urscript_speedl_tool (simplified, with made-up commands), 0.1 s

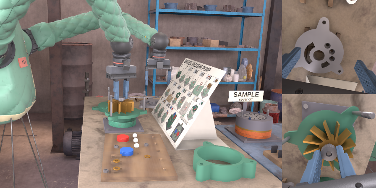R -71 265 1134, 0 100 1, -87 0 -49, 28. L 93 267 1460, 0 100 0, 99 0 12, 102. Camera 389, 1 22 98, 100 -3 0

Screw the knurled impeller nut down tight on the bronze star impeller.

right: speedl(in_tool([0.000, 0.000, 0.000, 0.02, -0.01, 2.09]), a=5)
right: rq_move(203)
left: speedl(in_tool([0.000, 0.000, 0.000, 0.00, 0.00, 0.00]), a=5)
left: rq_move(19)
